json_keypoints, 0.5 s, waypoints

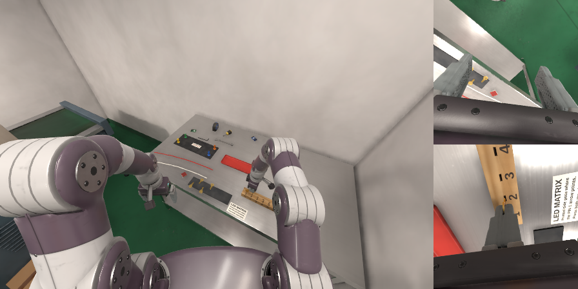R 483 -220 82, 0 -1 -100, -86 51 -1, 1. L 323 212 308, 0 0 -100, 0 100 0, 94. Base. Camera 26 -1 894, 72 -2 -69, -2 -100 0
{"right": {"points": [482.7, -219.1, 202.1, 492.2, -225.4, 82.2, 474.2, -214.7, 82.1]}, "left": {"points": [323.0, 212.1, 428.0, 322.7, 269.0, 308.0, 322.7, 155.0, 308.0]}, "base": [0.0, 0.0, 0.000]}

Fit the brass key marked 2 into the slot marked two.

{"right": {"points": [482.7, -219.0, 199.6, 492.4, -224.5, 79.7, 475.2, -214.2, 79.5]}, "left": {"points": [322.5, 211.1, 428.3, 322.3, 268.1, 308.3, 322.2, 154.1, 308.3]}, "base": [0.1, 0.0, 0.000]}
